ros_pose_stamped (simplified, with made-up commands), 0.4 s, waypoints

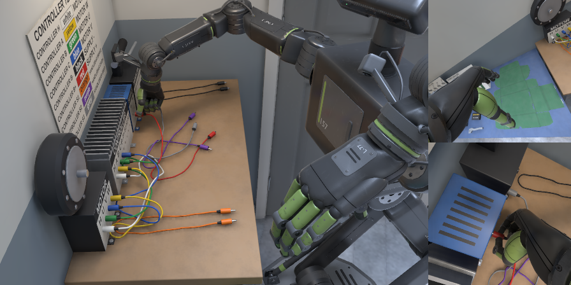R 510 -457 905, 40 42 -82, -27 -80 -54, 1, tips 18 35 106, 19 57 108, 6 45 63, -10 42 56, -22 41 51. L 329 333 1232, 0 0 -100, -100 0 0, 96, tips 15 12 123, 21 -106 124, 4 -106 125, -13 -107 122, -28 -104 102. Base. Camera 540 620 1634, -19 -76 -63, -96 26 -2
right_pose: {position: {x: 0.5105, y: -0.4570, z: 0.9052}, orientation: {x: -0.934, y: 0.187, z: -0.163, w: 0.256}}
right_gripper: {position: 0.0007}
right_thumb: {thumb_x: 0.0178, thumb_y: 0.0355, thumb_z: 0.1060}
right_index: {index_x: 0.0186, index_y: 0.0574, index_z: 0.1078}
right_middle: {middle_x: 0.0064, middle_y: 0.0449, middle_z: 0.0625}
right_ring: {ring_x: -0.0101, ring_y: 0.0420, ring_z: 0.0563}
right_little: {little_x: -0.0216, little_y: 0.0414, little_z: 0.0512}
left_pose: {position: {x: 0.3287, y: 0.3331, z: 1.2325}, orientation: {x: 0.707, y: -0.707, z: 0.000, w: 0.001}}
left_gripper: {position: 0.0960}
left_thumb: {thumb_x: 0.0150, thumb_y: 0.0120, thumb_z: 0.1231}
left_index: {index_x: 0.0211, index_y: -0.1057, index_z: 0.1242}
left_middle: {middle_x: 0.0040, middle_y: -0.1062, middle_z: 0.1253}
left_ring: {ring_x: -0.0126, ring_y: -0.1069, ring_z: 0.1215}
left_little: {little_x: -0.0282, little_y: -0.1044, little_z: 0.1022}
base: {forward: 0.0000, left: 0.0000, turn_left: 0.000}

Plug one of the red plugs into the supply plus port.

right_pose: {position: {x: 0.5137, y: -0.4573, z: 0.9056}, orientation: {x: -0.933, y: 0.194, z: -0.161, w: 0.258}}
right_gripper: {position: 0.0005}
right_thumb: {thumb_x: 0.0200, thumb_y: 0.0553, thumb_z: 0.0933}
right_index: {index_x: 0.0225, index_y: 0.0382, index_z: 0.0952}
right_middle: {middle_x: 0.0065, middle_y: 0.0449, middle_z: 0.0625}
right_ring: {ring_x: -0.0096, ring_y: 0.0409, ring_z: 0.0574}
right_little: {little_x: -0.0211, little_y: 0.0410, little_z: 0.0514}
left_pose: {position: {x: 0.3290, y: 0.3331, z: 1.2323}, orientation: {x: 0.707, y: -0.707, z: 0.001, w: 0.001}}
left_thumb: {thumb_x: 0.0150, thumb_y: 0.0119, thumb_z: 0.1231}
base: {forward: -0.0002, left: 0.0001, turn_left: 0.000}
